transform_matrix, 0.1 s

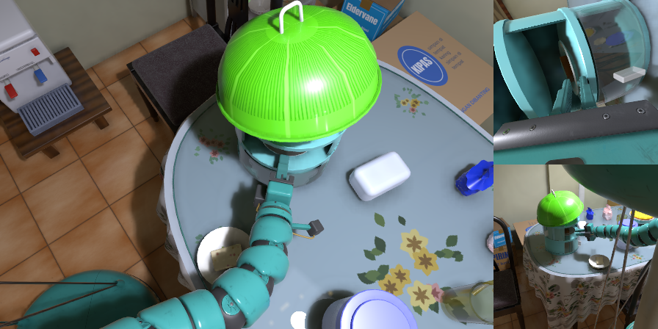R 755 -62 143, 72 64 -29, -21 -20 -96, 15. Camera 503 -250 833, 25 31 -92, 80 -60 1
matrix: 0.666 -0.214 0.715 0.755 -0.746 -0.199 0.635 -0.062 0.006 -0.956 -0.292 0.143; gripper: 0.015

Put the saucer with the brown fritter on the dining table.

matrix: 0.666 -0.214 0.715 0.758 -0.746 -0.199 0.635 -0.058 0.006 -0.956 -0.292 0.143; gripper: 0.016
